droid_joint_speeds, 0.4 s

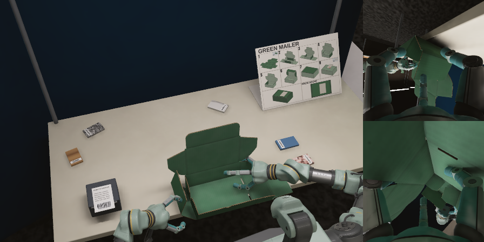R joints 52 54 -67 113 -130 27 83, 558 -113 64, 59 72 -37, -81 57 -18, 96, tips 0 -57 147, 48 28 147, -49 28 147. L joints 36 57 -29 125 -114 77 92, 451 174 96, 31 -70 -64, 52 69 -50, 81, tips 0 48 146, 42 -24 146, -42 -24 147. Torso joints 255. Base. Camera -369 395 1409, 67 -22 -70, -35 -94 -4

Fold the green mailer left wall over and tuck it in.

[0.00, 0.00, 0.00, 0.00, 0.00, 0.00, 0.00, 0.26, 0.000, 0.000, 0.000, 0.004, 0.001, -0.002, 0.000, 0.000, 0.000, -0.02, 0.00, 0.00, -0.01, 0.01, -0.02, 0.00, 0.43, 0.000, 0.000, 0.000, 0.000, 0.000, 0.000, 0.000, 0.000, 0.000, 0.000, 0.000, 0.000, 0.000]
